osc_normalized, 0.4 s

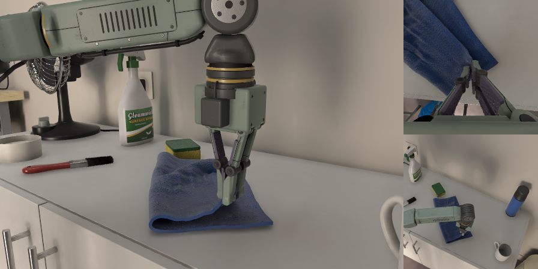R 241 -683 50, 6 0 -100, -75 -66 -5, 3. Camera -233 -536 236, 95 -22 -21, -23 -97 -2

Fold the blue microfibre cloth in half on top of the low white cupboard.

[0.030, -0.039, 0.306, -0.120, 0.058, -0.056, 1.00]
